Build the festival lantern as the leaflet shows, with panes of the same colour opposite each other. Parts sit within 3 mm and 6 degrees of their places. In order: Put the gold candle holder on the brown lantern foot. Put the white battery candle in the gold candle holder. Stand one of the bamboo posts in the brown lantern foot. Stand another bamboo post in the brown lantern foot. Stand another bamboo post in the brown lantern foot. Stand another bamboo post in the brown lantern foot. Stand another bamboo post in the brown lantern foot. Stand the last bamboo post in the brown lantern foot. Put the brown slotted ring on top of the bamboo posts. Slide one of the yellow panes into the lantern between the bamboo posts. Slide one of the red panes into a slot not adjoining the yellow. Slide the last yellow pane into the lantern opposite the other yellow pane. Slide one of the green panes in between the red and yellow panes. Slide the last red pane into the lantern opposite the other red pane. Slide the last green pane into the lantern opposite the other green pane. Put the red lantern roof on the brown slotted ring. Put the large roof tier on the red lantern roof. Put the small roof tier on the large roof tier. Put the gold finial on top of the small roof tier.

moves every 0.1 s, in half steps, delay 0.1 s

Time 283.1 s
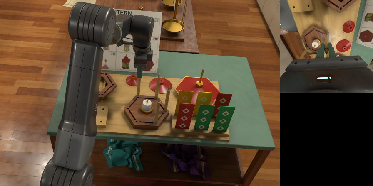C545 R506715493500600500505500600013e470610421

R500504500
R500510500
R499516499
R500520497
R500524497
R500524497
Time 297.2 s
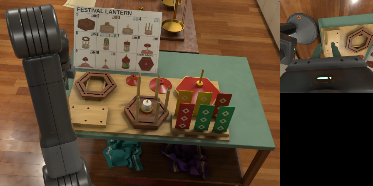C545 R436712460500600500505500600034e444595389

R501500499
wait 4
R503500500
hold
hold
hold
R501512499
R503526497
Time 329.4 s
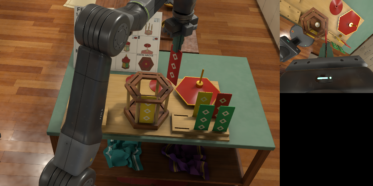C545 R536668477500600499585500553003e478602404

R477516531500514500500
R483518520
R491516508
R496510501
R499506499
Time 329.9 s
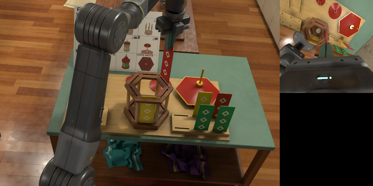C545 R531672483500600499589500546003e477604409

hold
hold
hold
R500504500
R501512501
R500520500
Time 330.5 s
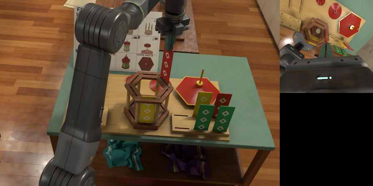C545 R531674483500600499589500546003e477604409

R499522499
R499514499
hold
hold
hold
R500508497
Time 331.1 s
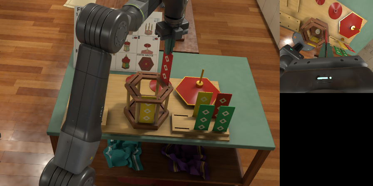C545 R531678484500600499589500546003e478605410

R500520497
R499538499
R499554499
R499568499
R497572497
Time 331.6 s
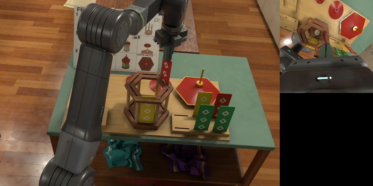C545 R531687484500600499589500546003e478606411

R497572497
R499570499
R500566497
R500556497
R499542499
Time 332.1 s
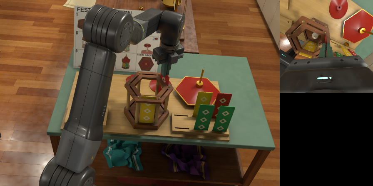C545 R531706484500600499589500546003e481609416

R499530499
R499520499
R499512499
R499506499
hold
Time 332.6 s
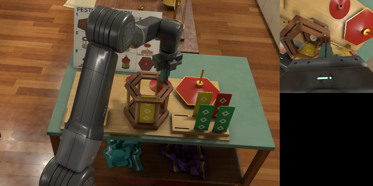C545 R531713484500600500589500546003e482611418

hold
R500502497500500500517
hold
hold
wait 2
R499498499
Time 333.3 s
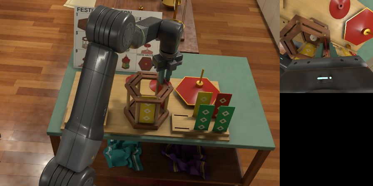C545 R531713484500600500589500546020e482611418

hold
hold
R499490499
R499478496500496500514
R502466493500490500500
R506460489501482499500
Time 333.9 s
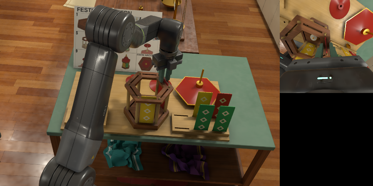C545 R531711483500600499588500547020e481610418

R513464478501474501500
R519472467500468500500
R529482458500464500500
R535490452500462500500
R545498454500462500500
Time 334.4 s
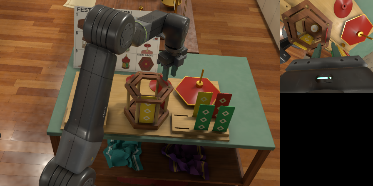C545 R536704477500600500574500567034e482607412

R552502462500462500500
R558504472500462500500
R562504482500462500500
R563504492500460500500
R562504498499460499500
